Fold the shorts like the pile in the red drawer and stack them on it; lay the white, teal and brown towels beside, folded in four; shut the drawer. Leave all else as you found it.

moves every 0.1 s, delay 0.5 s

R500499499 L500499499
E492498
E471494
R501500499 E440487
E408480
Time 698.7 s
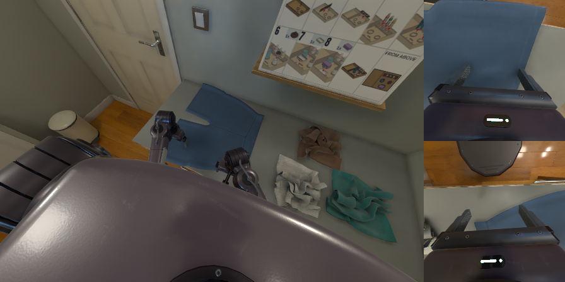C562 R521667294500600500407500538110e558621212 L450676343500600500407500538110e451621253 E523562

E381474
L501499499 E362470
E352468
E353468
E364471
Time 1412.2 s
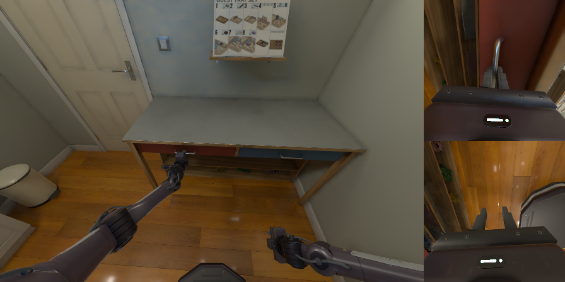C543 R567693292499593537501537407035e626579244 L455669406505526596501403526010e432610278 E500543

L500499499
L500499499500500500512
hold
hold
hold
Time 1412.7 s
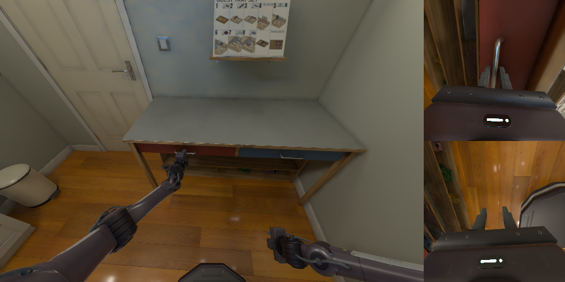C543 R567693292499593537501537407035e626579244 L455669406505526596501403526025e432610278 E500543

L499499499500500500513
hold
hold
hold
L499499497
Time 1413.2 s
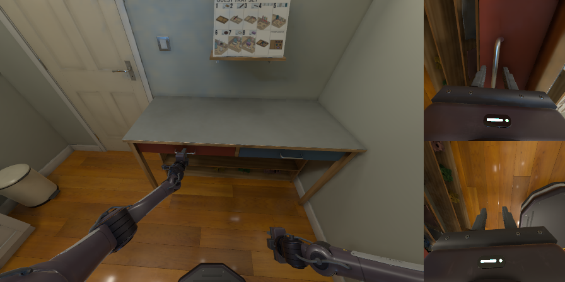C543 R567693292499593537501537407035e626579244 L456669406505526596501403526037e432610278 E500543

L499497489
L499495481
L498494477
L498493477
L498494477
L498495477500500500503
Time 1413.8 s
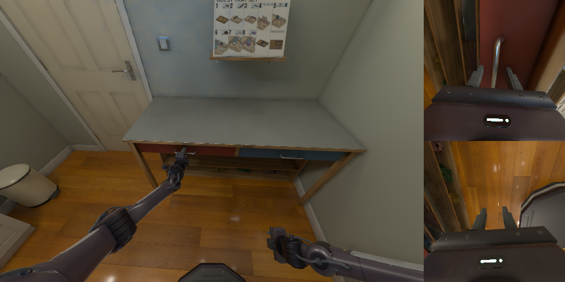C543 R567693292499593537501537407035e625579243 L455669405505526596501404526050e431610278 E500543

L498496472
L497498466501500500506
L497500464
L497499464500500500504
L497499464
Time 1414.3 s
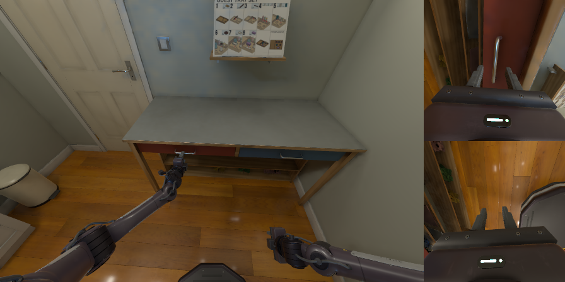C543 R567693292499593537501537407035e626579244 L455666393505527596502404526050e420614268 E500543

L498500464501500500503
L498500465
L497499465500500499503
L497499464
L498500467e488494486
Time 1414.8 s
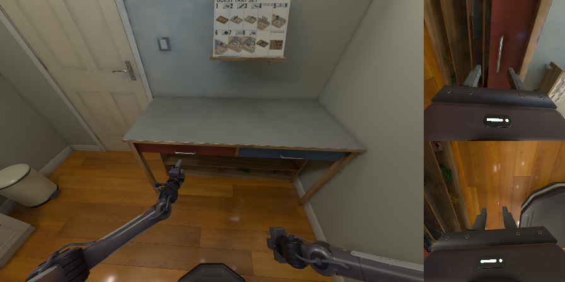C543 R567693292499593537501537407035e626579244 L454665375505527596502404527060e409615255 E500543

L499500481e494496494
hold
hold
hold
hold
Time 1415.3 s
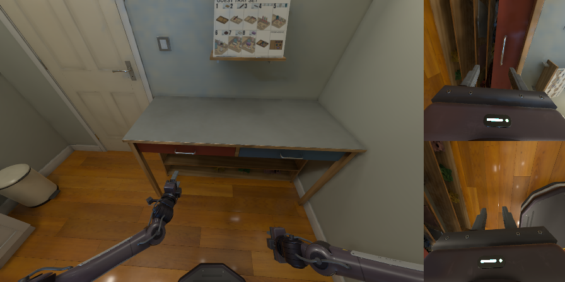C543 R567693292499593537501537407035e626579244 L453665355505527596501404527066e401613243 E500543

hold
hold
L500499500
hold
hold
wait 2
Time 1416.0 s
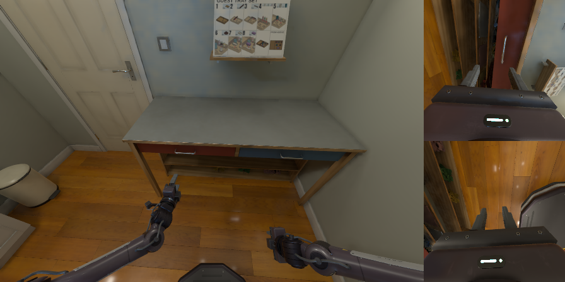C543 R567693292499593537501537407035e626579244 L453666352505526596501404526066e400612241 E500543

hold
hold
hold
hold
hold
hold
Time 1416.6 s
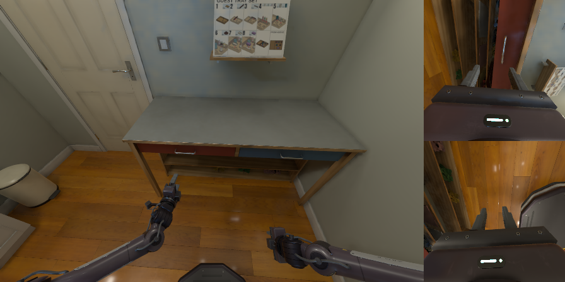C543 R567693292499593537501537407035e626579244 L453665352505526596501404526066e400612241 E500543

hold
hold
hold
hold
hold
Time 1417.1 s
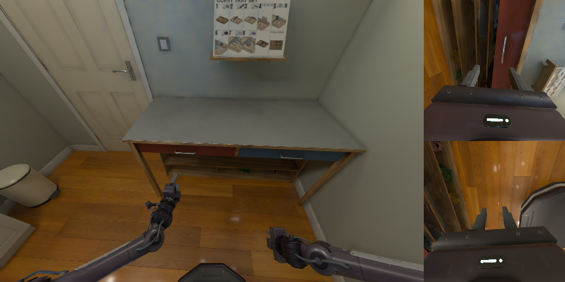C543 R567693292499593537501537407035e626579244 L453665352505526596501404526066e400612241 E500543

done
